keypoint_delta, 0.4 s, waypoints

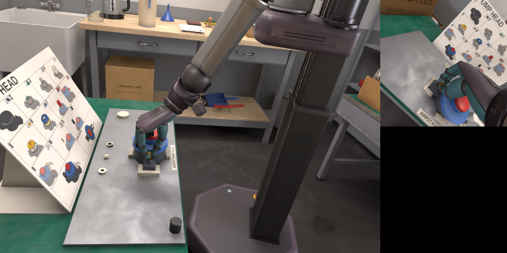R -56 438 613, 0 100 0, -94 0 -35, 0, tips 15 40 124, 24 58 126, 6 51 124, -10 43 57, -22 42 51. Camera 512, 6 49 87, 99 -12 0

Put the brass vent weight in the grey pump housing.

R500507500505501501496501498t502506498i498492497m500502501r500500500l500500500
